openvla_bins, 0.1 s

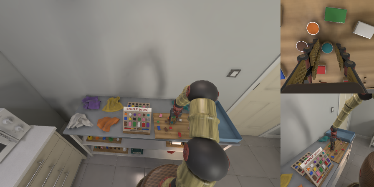R 311 274 1023, 0 72 69, 100 5 -5, 34. Base. Camera 1743, 0 -72 -69

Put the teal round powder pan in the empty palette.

128 128 128 128 128 128 39 128 128 128
